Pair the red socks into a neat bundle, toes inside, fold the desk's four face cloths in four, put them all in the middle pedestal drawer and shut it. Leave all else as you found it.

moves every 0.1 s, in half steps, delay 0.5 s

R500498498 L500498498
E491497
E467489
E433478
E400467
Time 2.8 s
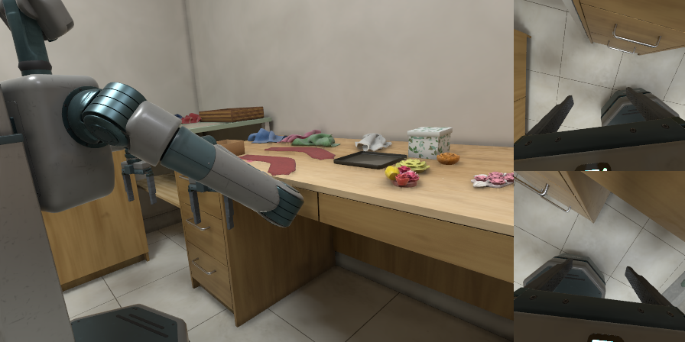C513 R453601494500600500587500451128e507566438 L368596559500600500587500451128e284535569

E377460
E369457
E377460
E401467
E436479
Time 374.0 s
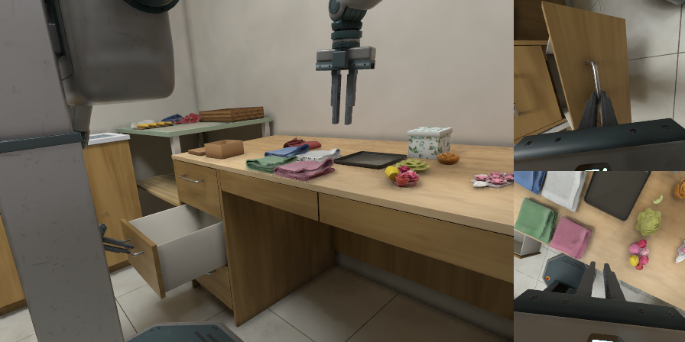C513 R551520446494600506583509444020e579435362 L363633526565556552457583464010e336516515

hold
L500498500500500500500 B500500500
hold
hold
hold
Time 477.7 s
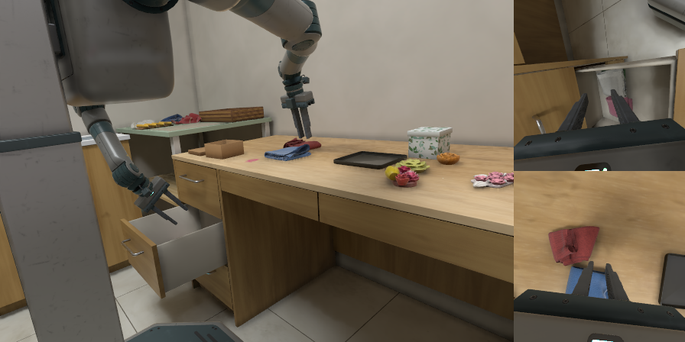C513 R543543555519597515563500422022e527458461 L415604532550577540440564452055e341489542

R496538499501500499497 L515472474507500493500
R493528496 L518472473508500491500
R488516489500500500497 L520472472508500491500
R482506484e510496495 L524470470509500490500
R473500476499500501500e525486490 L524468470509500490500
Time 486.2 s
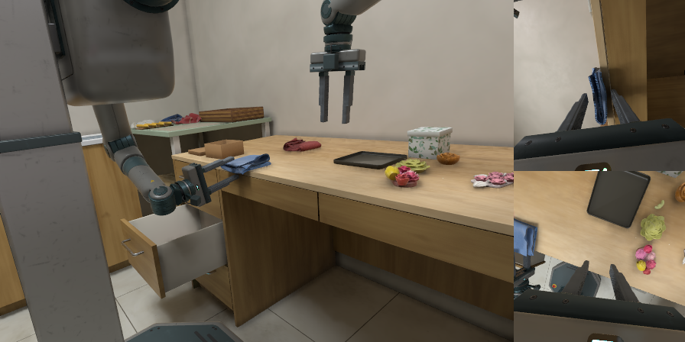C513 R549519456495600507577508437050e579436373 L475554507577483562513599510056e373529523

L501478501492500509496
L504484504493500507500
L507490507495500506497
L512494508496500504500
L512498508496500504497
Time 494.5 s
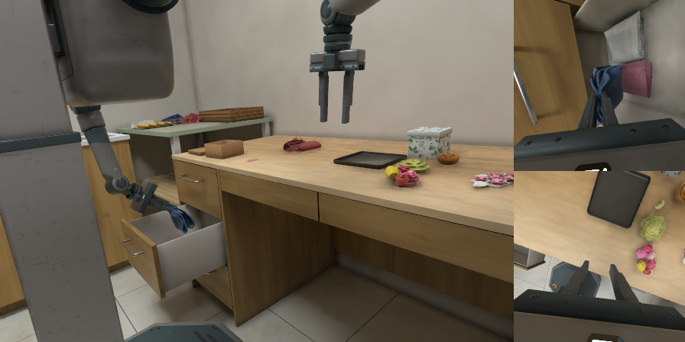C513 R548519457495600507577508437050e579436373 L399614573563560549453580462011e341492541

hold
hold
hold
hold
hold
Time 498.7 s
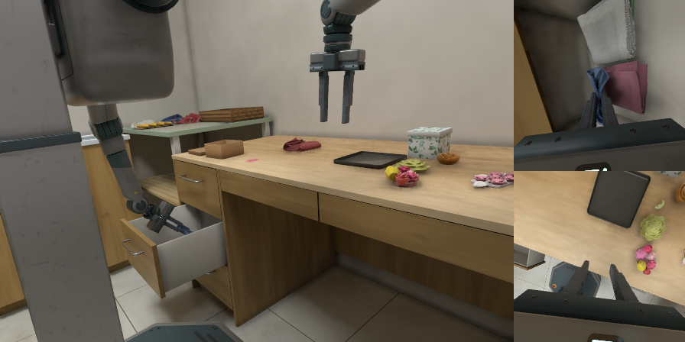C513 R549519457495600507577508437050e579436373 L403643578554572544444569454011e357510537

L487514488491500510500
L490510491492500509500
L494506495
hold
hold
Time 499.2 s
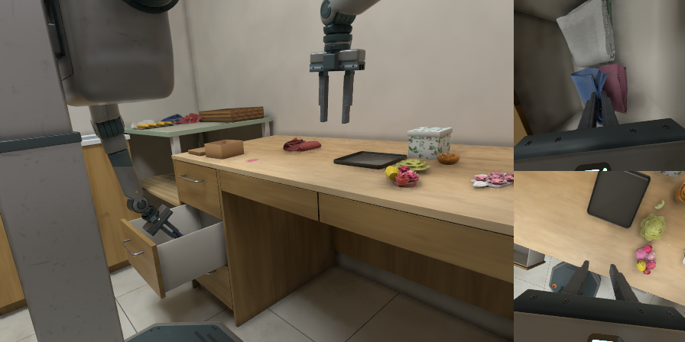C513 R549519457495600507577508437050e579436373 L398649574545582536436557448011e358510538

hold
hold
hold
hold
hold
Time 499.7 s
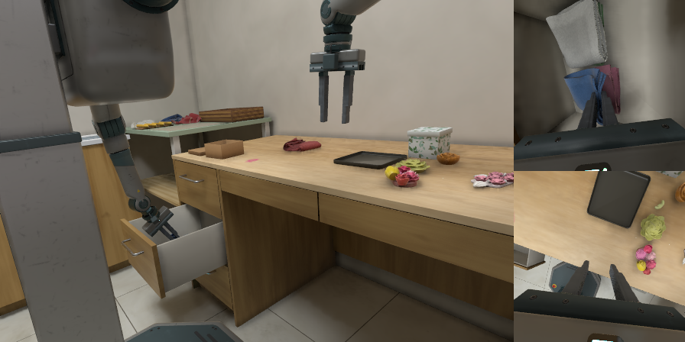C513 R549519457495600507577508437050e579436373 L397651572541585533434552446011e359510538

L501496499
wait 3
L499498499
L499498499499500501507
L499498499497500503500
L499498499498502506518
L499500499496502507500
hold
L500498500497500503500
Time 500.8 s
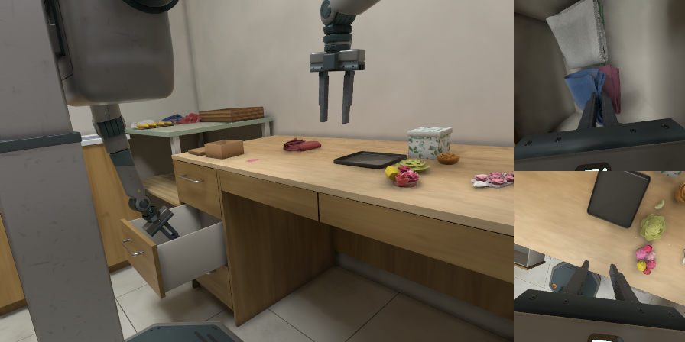C513 R549519457495600507577508437050e579436373 L397651572541585533434552446014e359510538

L499498499
L496498496496500504500
L491498492493500507500
L485496487490500515500
L479496481486500519500
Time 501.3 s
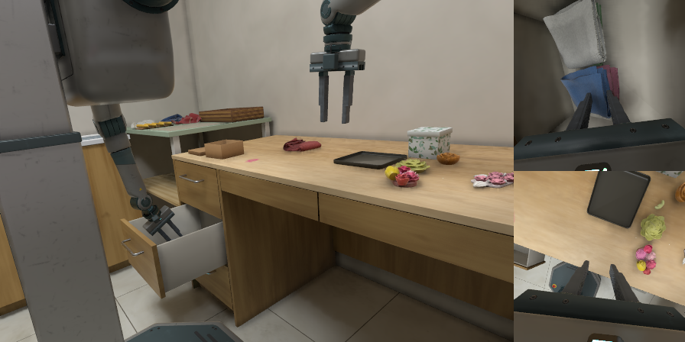C513 R549519457495600507577508437050e579436373 L396651572538587530432549446036e360509539

L477494477484500521500
L475492477483500519500
L476480479485500516500
L478466480488500513500
L481448483492500509500
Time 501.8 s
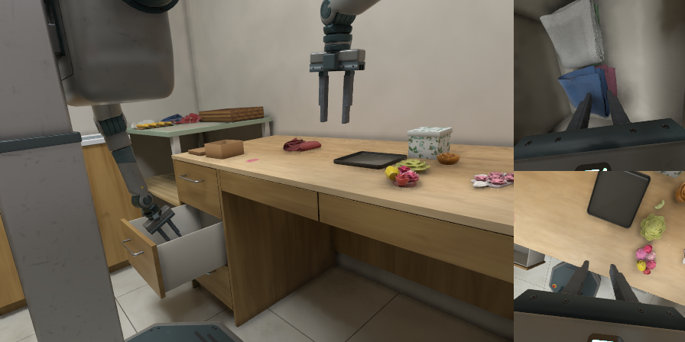C513 R548519457495600507577508437050e579436373 L395651571533591527429542443036e361506542

L483432483493500507500e508426545
L492420482e498420541
L499414483496500504503e489418536
L506410481e483416531
L511406478497500503500e479416527
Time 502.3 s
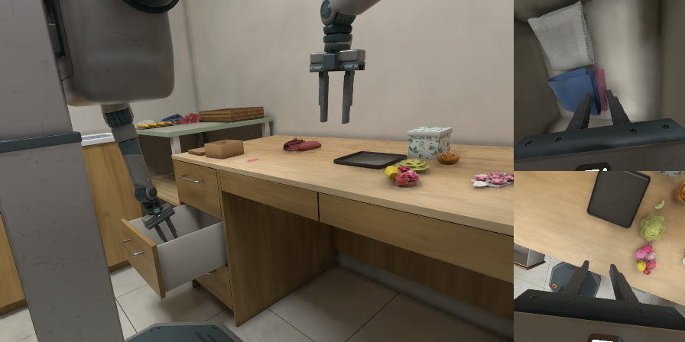C513 R549519457495600507577508437050e579436373 L390648567521596517425527440036e366497550

L514398475e469412520
L520396472e460414512
L516418476e468436506
Le482466503
hold
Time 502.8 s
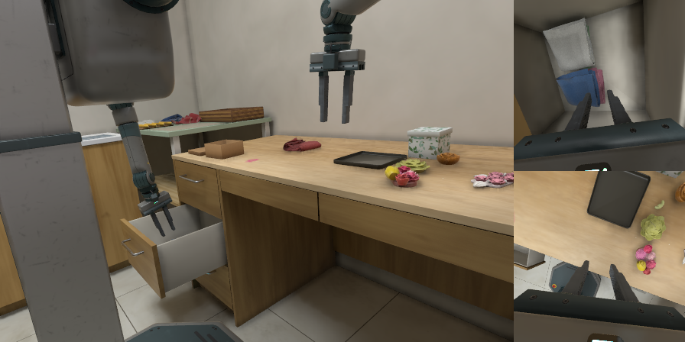C513 R549519457495600507577508437050e579436373 L389631563518597515424523439039e363479557

L501494499
hold
hold
L516460482499500501507
L532424467498500506513
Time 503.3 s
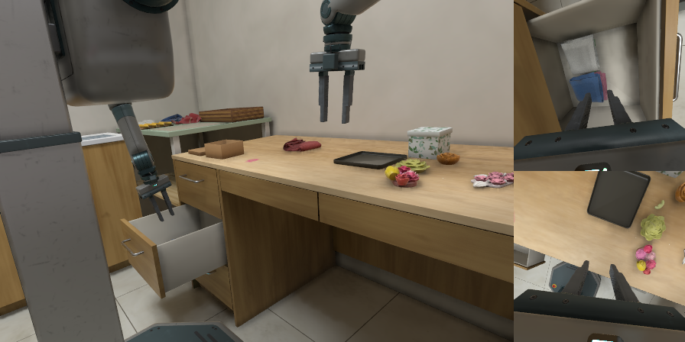C513 R548519456495600507577508437050e579436373 L392615559517597514424522439039e357468559

L545396455496500507500
L548390449493500507506e448446486
L549390450493500507500e441458480
L551390452495500506506e442472475
L552392453495500506500e453484477
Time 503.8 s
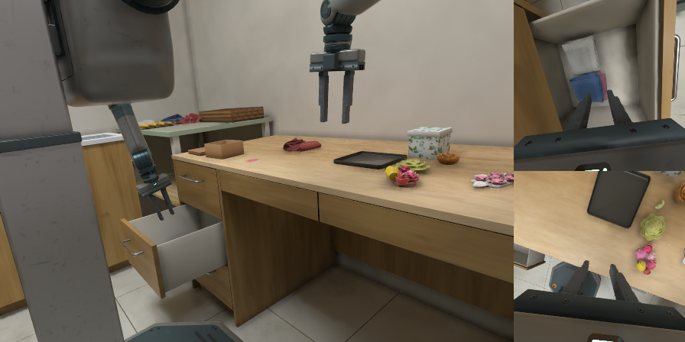C513 R549519457495600507577508437050e579436373 L393612558517598513424522439051e355464559

L553394456495500506506e463490481
L553396458495500506500e477494487
L554396460495500506506e493494496
L556398461495500506500e512490508
L557398462495500506506
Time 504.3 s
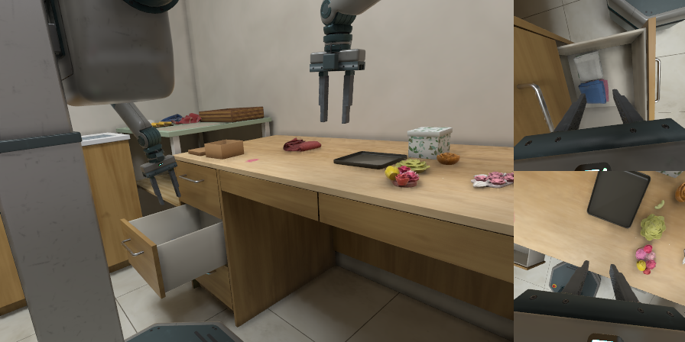C513 R548519457495600507577508437050e579436373 L404589548512599510423516438064e343456555

L559396464495500506500
L560394465493500507506
L563394468493500507500
L565398472493500507506
L565404475495500506500
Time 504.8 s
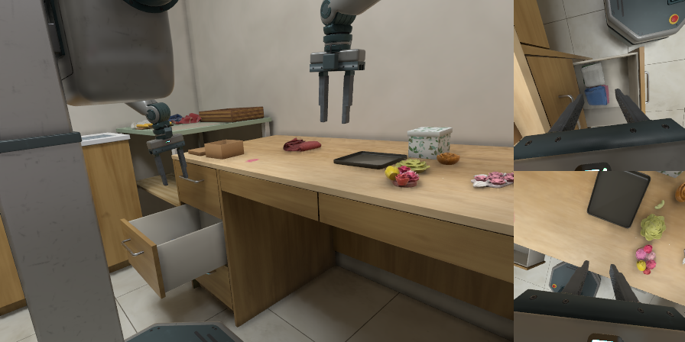C513 R549519457495600507577508437050e579436373 L415567540507600506423510438082e342454554

L568412477495500506506
L568424483
L570436490497500503504e587470529
L575448497499498501500
L581456505500496500504
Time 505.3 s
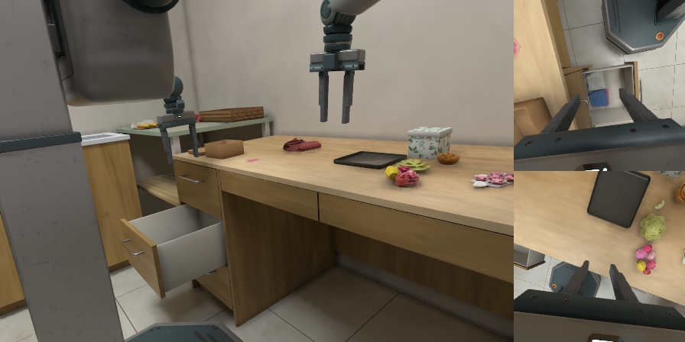C513 R549519457495600507577508437050e579436373 L428546533502600502422503437094e352450560

L592460517500494500500
L602464526500492500504
L610466536500490500500
L616470544501486499504e601480509
L619474549501486499500e605482505
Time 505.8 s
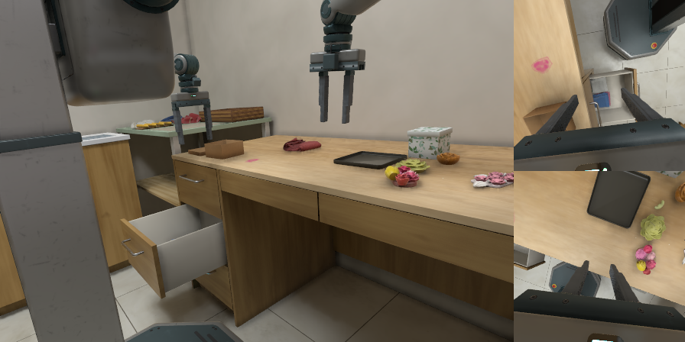C513 R549519457495600507577508437050e579436373 L443531531500600500423500437108e369444565

L621478553501484499504e606484500
L617482555501486499500
L611488555501486499500
L604492557501488499500
L600498556501488499503
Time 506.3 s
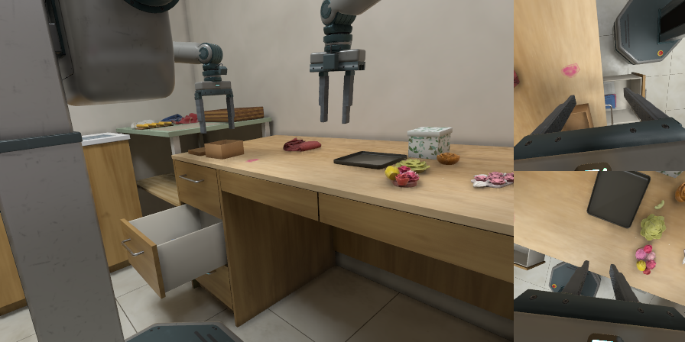C513 R549519457495600507577508437050e579436373 L465525538499600500427499431116e390440568

L597500556501488499500e590506486
L596504555501490499500e590508483
L594506557501490499500e591506479
L593510558501490499500
L593512558503490500500
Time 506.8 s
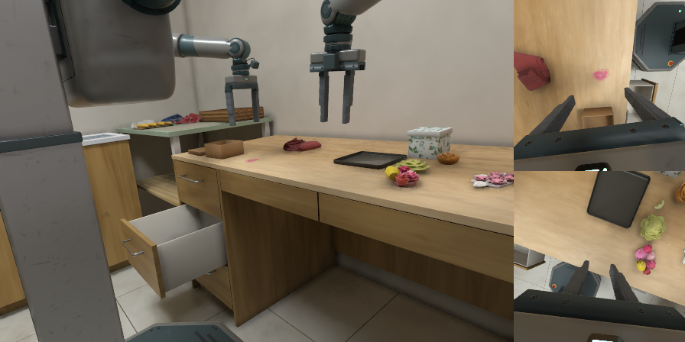C513 R549519457495600507577508437050e579436373 L490522550499600499435499424123e410439567

L592512560503490500504
L590516561504490498500
L587520561503490497500
L582524559503492497500
L574524558501492499500
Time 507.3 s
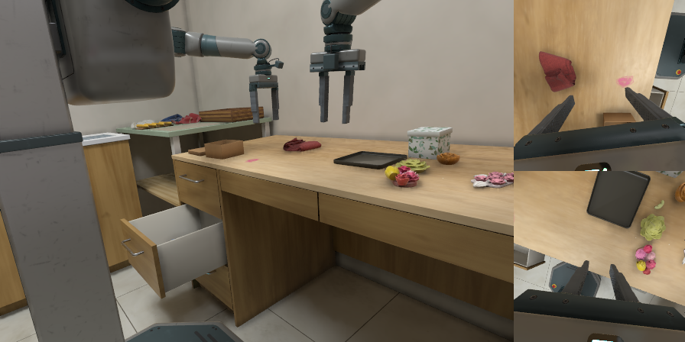C513 R549519456495600507577508437050e579436373 L510523562499600499441498419123e429441562

L557520545
L531512528
hold
hold
hold
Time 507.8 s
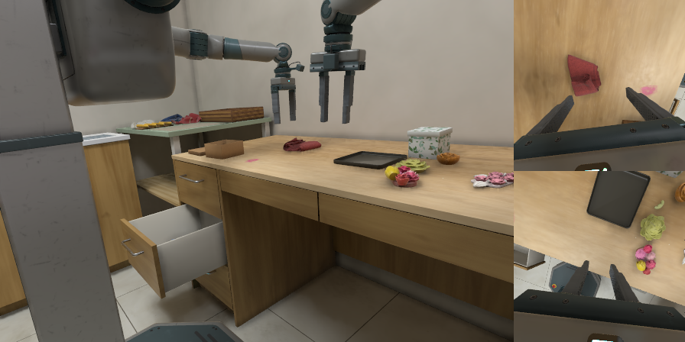C513 R549519456495600507577508437050e579436373 L530527574499600499446499416127e450448552

hold
hold
hold
hold
L494498498
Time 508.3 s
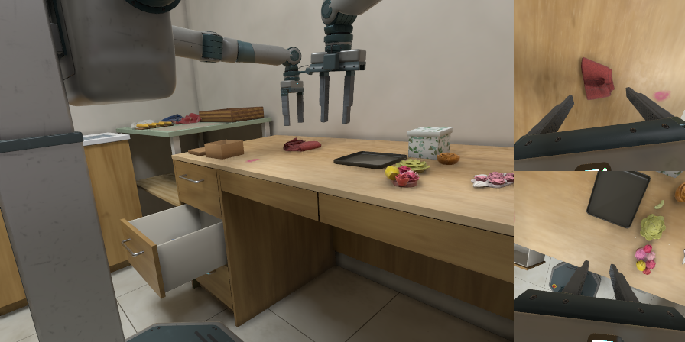C513 R549519456495600507577508437050e579436373 L536529579499600499448499415127e457450547

hold
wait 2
L498528496501498499500
L500560494e516532485
L499580492
L500580494
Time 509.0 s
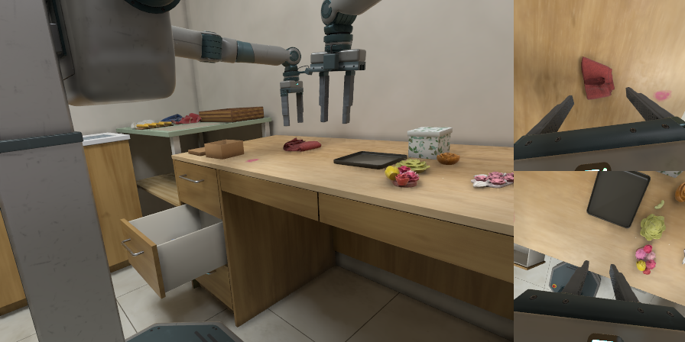C513 R549519456495600507577508437050e579436373 L535530579500600500448499415127e457450547

L500572497
L497568497
L497562497
L497558497
L497546497
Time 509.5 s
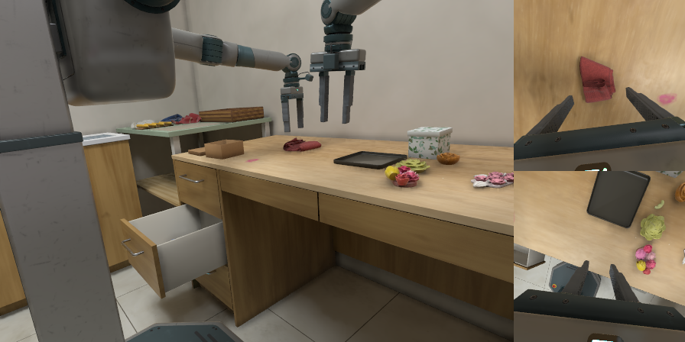C513 R549519456495600507577508437050e579436373 L536539578500600500449500414127e458455546

L496532499
L497516497
hold
hold
L496496499501500499497
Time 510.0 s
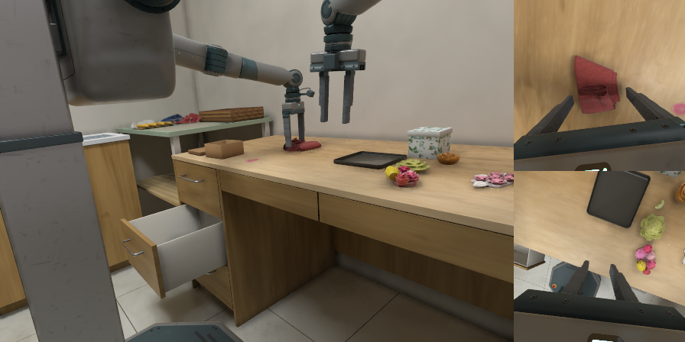C513 R549519456495600507577508437050e579436373 L536553578500600500449500414127e462464541

L496496499501500499496
L496496499500500500497
hold
L496498496500500500497
hold
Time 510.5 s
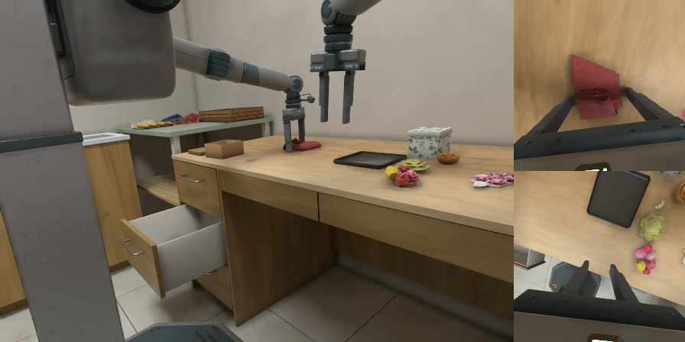C513 R549519456495600507577508437050e579436373 L536557578500600500449500414126e462466540

L494498498500500500497
hold
L497496497500500500497
hold
L497496497501500499497
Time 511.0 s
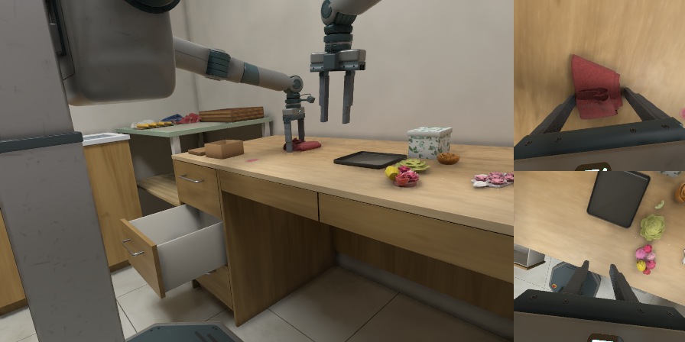C513 R549519456495600507577508437050e579436373 L536557578500600500449500414118e462466540

hold
L496498499500500500497
hold
L496498496500500500497
hold
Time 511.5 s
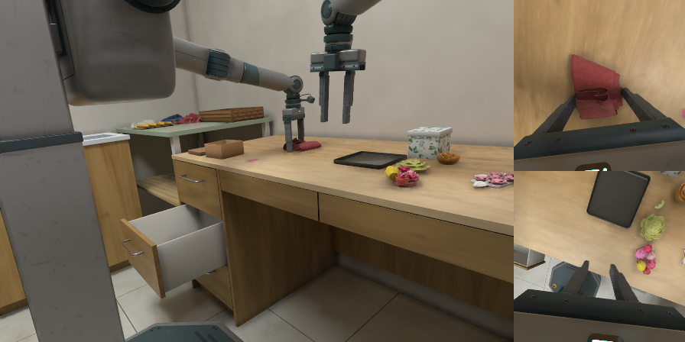C513 R549519456495600507577508437050e579436373 L536557578500600500449500414109e462466540

L494496498500500500497
L496496499500500500500
L497496497500500500497
hold
hold
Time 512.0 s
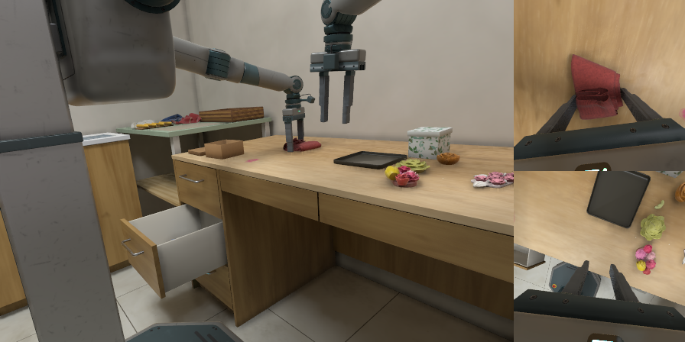C513 R549519456495600507577508437050e579436373 L536557578500600500449500414103e462466540

L496498496500500500497
hold
L496498499500500500497
hold
L496496499501500499497
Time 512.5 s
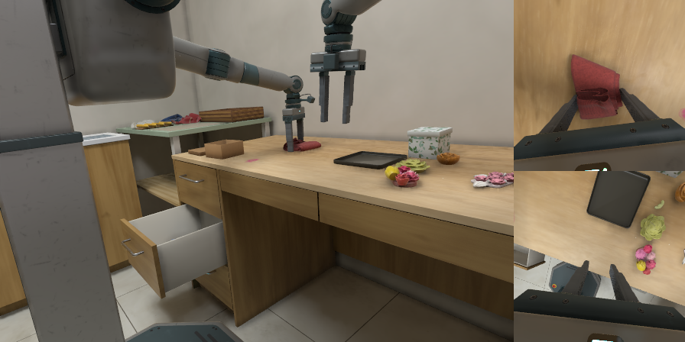C513 R549519456495600507577508437050e579436373 L536557578500600500449500414097e462466540

L496496496
L494496498500500500497
hold
L498498496500500500497
L497498497
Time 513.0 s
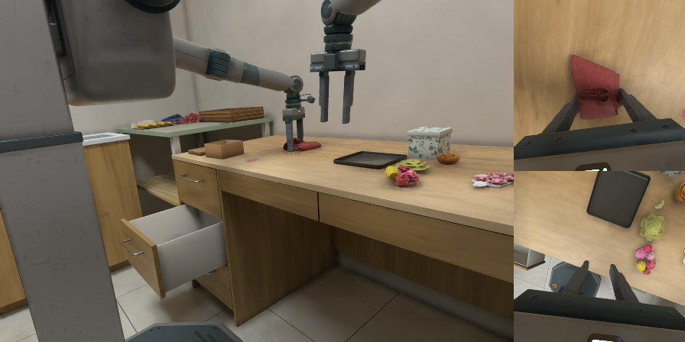C513 R549519456495600507577508437050e579436373 L536557578500600500449500414088e463466540

L497498497500500500497
hold
L496498496500500500497
hold
L494496498500500500497
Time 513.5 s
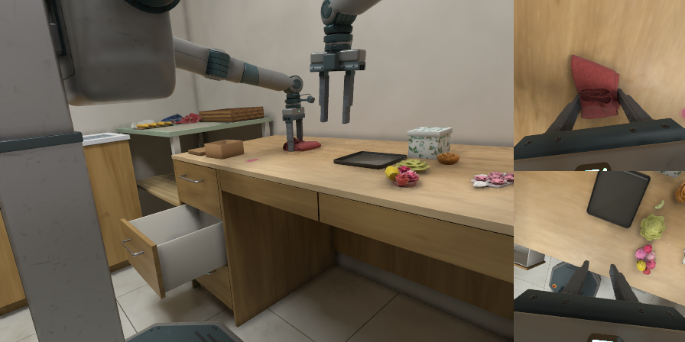C513 R549519456495600507577508437050e579436373 L536557578500600501449500414082e462466540

hold
L496496499500500500497
hold
L497498497501500499497
hold
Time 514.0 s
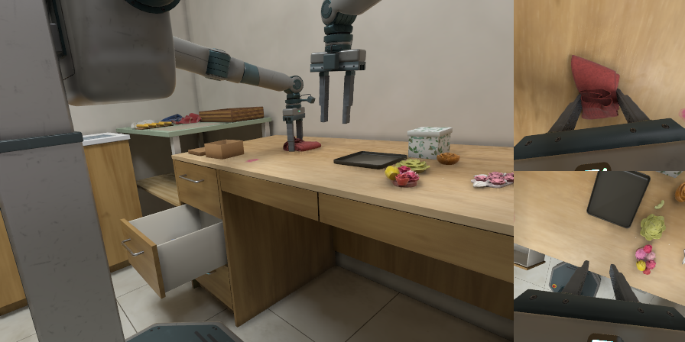C513 R549519456495600507577508437050e579436373 L536557578500600501449500414074e462466540

L494498498500500500497
hold
hold
L497496497
hold
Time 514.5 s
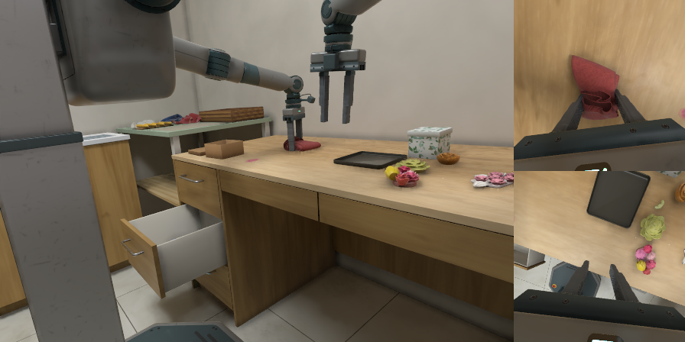C513 R549519456495600507577508437050e579436373 L536557578500600501449501414068e462466540

hold
hold
hold
hold
L494496498
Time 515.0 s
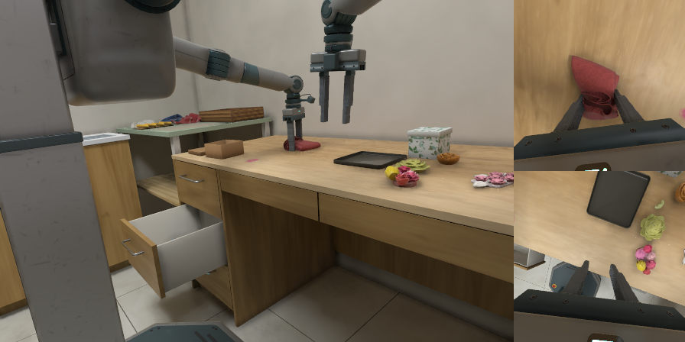C513 R549519456495600507577508437050e579436373 L536557578500600501449500414065e463466540

hold
hold
hold
hold
hold
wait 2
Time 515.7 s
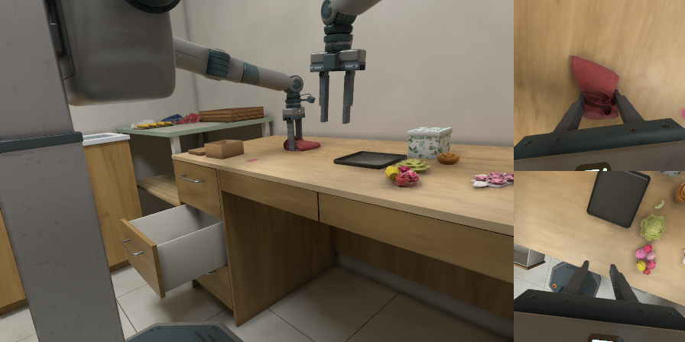C513 R549519456495600507577508437050e579436373 L536557578500600501449500414065e462466540

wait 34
L496498496500500497497
L496498496500500497508
L496496499500500500497
L497496497500500500500
hold
L497498497500500500508
hold
hold
L496498496500500500497
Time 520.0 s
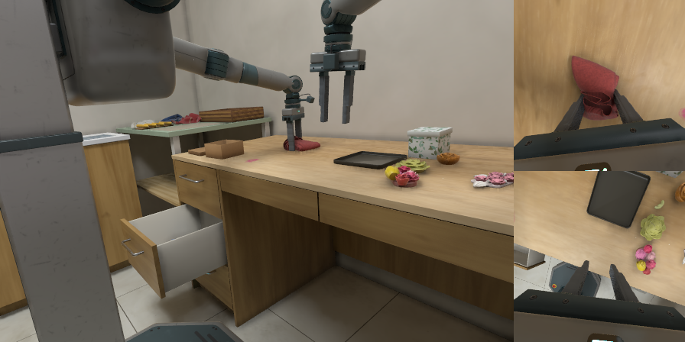C513 R549519456495600507577508437050e579436373 L536556578500600500449500414063e462466540

hold
hold
L496496499500500500496
L496496499500500500508
L496496499500500500497
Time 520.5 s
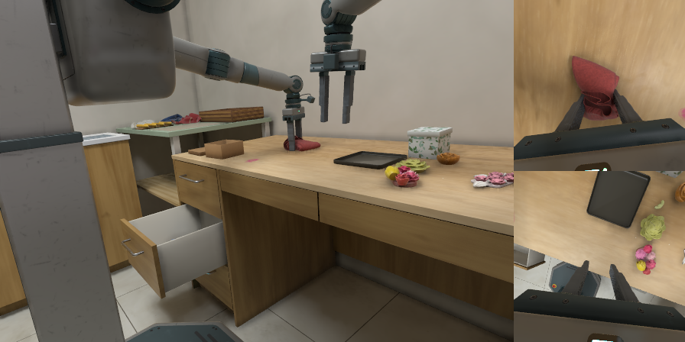C513 R549519456495600507577508437050e579436373 L536557578500600500449500414061e462466540

hold
hold
L496498496501500499497
hold
L496498499500500500497
L497496497
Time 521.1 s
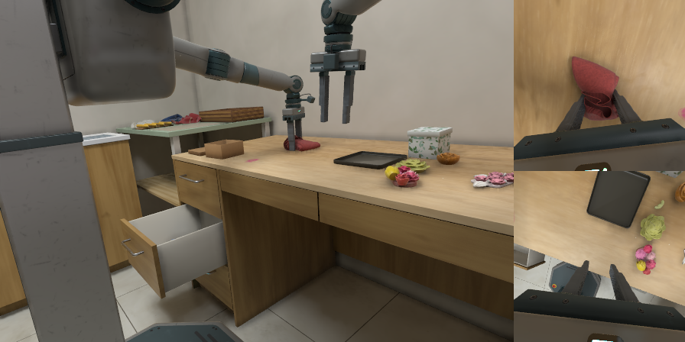C513 R549519456495600507577508437050e579436373 L536557578500600500449500414054e462466540

hold
hold
hold
hold
hold
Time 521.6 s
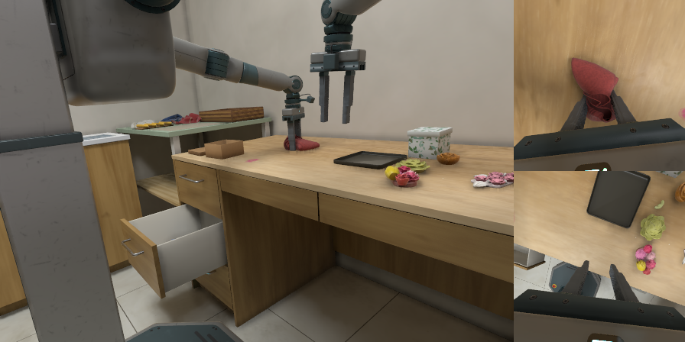C513 R549519456495600507577508437050e579436373 L536557578500600501449500414049e462466540

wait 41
L496498499501500499497
L496498499501500499496
L496498499500500500497
hold
L497498495500500500497
L496496496
hold
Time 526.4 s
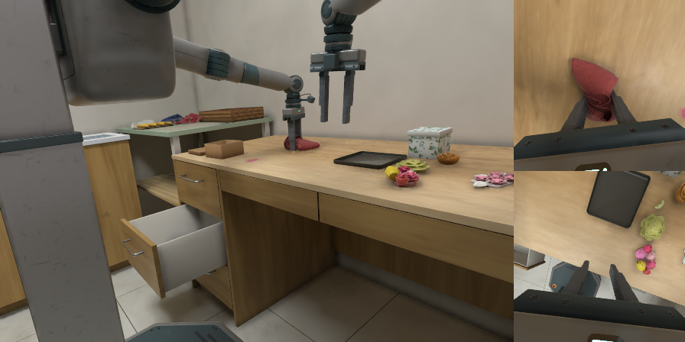C513 R549519456495600507577508437050e579436373 L536557578500600501449500414045e462466541

hold
hold
hold
hold
hold
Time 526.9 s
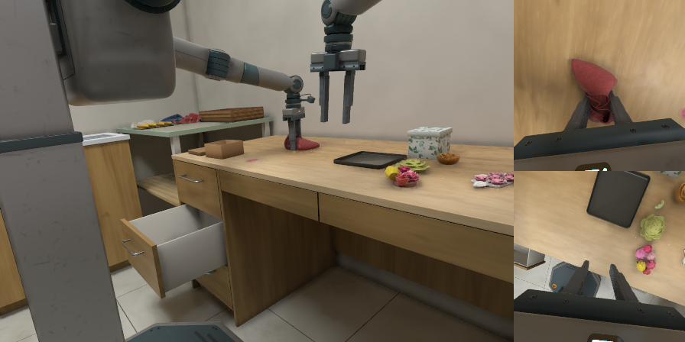C513 R549519456495600507577508437050e579436373 L536557578500600501449500414040e462466540

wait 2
L496486496499500499500
L493472496
L491460495
L487454494e484470521
L481450488500502500500e473462527
L472444483500504500500
L457440476497506500500
L447438469497508500500
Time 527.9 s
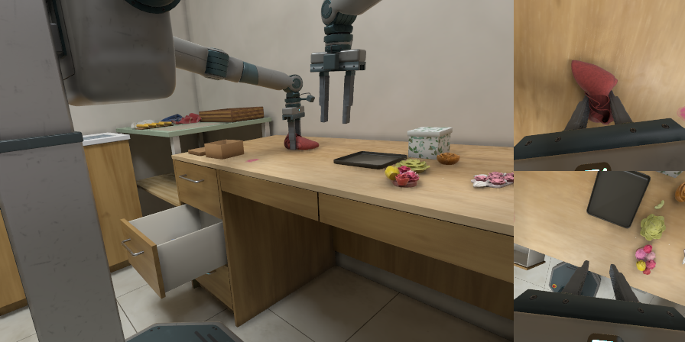C513 R549519456495600507577508437050e579436373 L536554578500600500449500414040e460464543

L440442465499508499500
L435448462500510500500
L431458458499510501500e426464536
L426468456499510501500
L422476452499512501500
